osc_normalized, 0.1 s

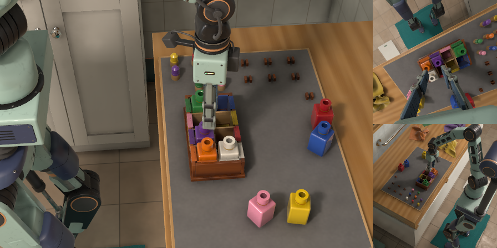R 439 -68 161, 1 -1 -100, 18 98 -1, 41. Base. Camera 333 -857 1037, 5 65 -76, 100 -8 0

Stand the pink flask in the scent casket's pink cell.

[0.050, -0.093, -0.009, 0.006, -0.003, -0.112, 0.38, 0.000, 0.000, 0.000]
